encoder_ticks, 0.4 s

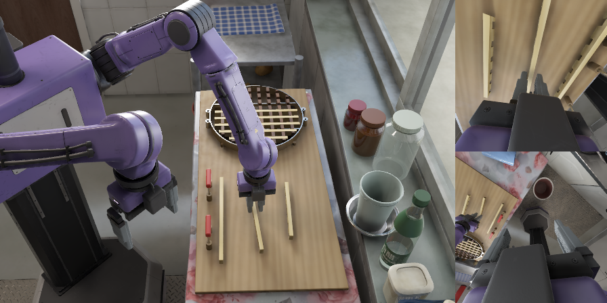R joints 132 5 62 60 98 116 -172, 539 -18 391, 0 0 -100, 0 -100 0, 94. L joints 132 16 -3 100 -6 -37 -31, 498 335 54, 0 0 -100, -65 -76 0, 19. Torso joints 768. Base. Camera 971 -264 1074, -48 50 -73, 73 68 -1
3551,2102,2754,2729,3167,3366,88,94,3549,2228,2017,3182,1974,1629,1693,19,768,0,0,2048

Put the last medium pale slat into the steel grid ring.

3551,2102,2754,2728,3167,3366,88,94,3531,2226,2020,3175,1972,1641,1691,19,768,0,0,2048
